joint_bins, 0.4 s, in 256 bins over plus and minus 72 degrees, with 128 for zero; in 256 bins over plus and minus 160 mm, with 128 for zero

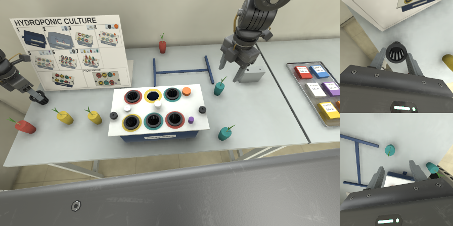R joints 117 36 -123 111 -67 15 45, 500 -280 1021, 0 0 -100, -90 -44 0, 66. L joints 98 46 -126 62 -65 19 -113, 579 530 907, 0 0 -100, -66 -75 0, 54. Torso joints 767. Base. Camera 115 -8 1445, 49 -6 -87, -12 -99 0

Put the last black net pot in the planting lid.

122 126 126 117 130 127 120 134 140 130 134 148 116 123 142 111 128 128 128 128
